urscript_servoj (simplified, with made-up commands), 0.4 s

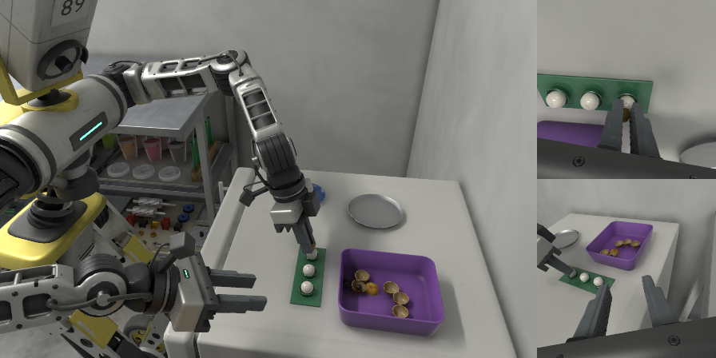R joints 135 76 -141 119 76 -15 -164, 514 -246 988, 76 49 -43, 57 -82 7, 38. L joints 101 4 -108 69 -89 69 -121, 561 -23 887, 31 -4 -95, 12 99 0, 10. Torso joints 330. Base. Camera 651 -635 1467, -22 80 -56, 97 24 -3
right: servoj([2.3555, 1.3215, -2.4692, 2.0818, 1.3288, -0.2621, -2.8593])
right: rq_move(168)
left: servoj([1.7688, 0.0715, -1.8809, 1.2004, -1.5455, 1.1976, -2.1195])
left: rq_move(233)
set_torso([0.330])
set_base([0.000, 0.000, 0.0000])

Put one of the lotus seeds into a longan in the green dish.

left: servoj([1.7647, 0.0720, -1.8836, 1.2016, -1.5488, 1.1936, -2.1172])
left: rq_move(234)
